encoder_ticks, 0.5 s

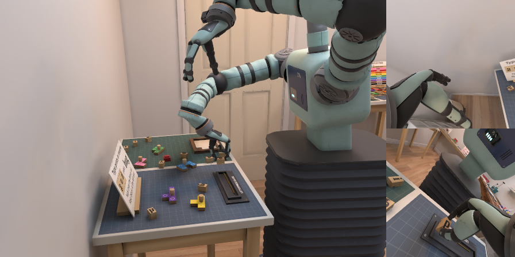R joints 86 15 -77 73 152 -113 -70, 374 51 69, 0 0 -100, -100 0 0, 12, tips 13 22 104, 13 57 105, 5 37 54. L joints 138 93 -99 116 135 -131 140, 435 353 407, 0 1 -100, -64 -77 -1, 81, tips 13 10 103, 18 -89 104, 3 -90 105. Torso joints 231. Base. Camera 446 1021 497, 2 -95 -31, -100 -1 -4
3023,2224,1169,2881,3777,762,1255,12,13,22,104,13,57,105,5,37,54,3624,3106,923,3368,3581,553,3637,81,13,10,103,18,-89,104,3,-90,105,231,0,0,2048

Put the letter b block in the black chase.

3031,2154,1155,2821,3783,711,1212,0,14,35,101,15,44,102,5,37,53,3624,3105,923,3368,3581,553,3637,81,13,10,103,18,-89,104,3,-90,105,231,0,0,2048
